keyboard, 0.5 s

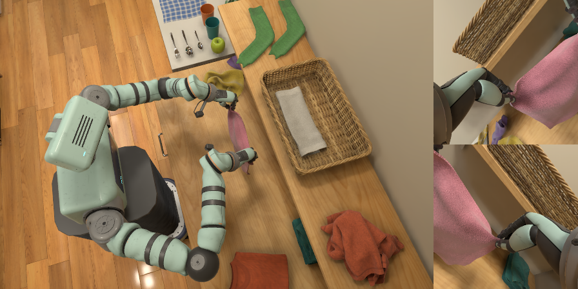R 79 1047 371, 22 97 10, 89 -24 38, 0, tips 14 30 105, 19 43 106, 4 40 105. L 21 1029 573, 24 97 4, -96 24 -13, 0, tips 13 -32 106, 17 -43 106, 3 -39 106. Base. Camera 2130, -3 93 38, 100 4 0

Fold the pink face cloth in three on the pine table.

B 22 -43 0.9
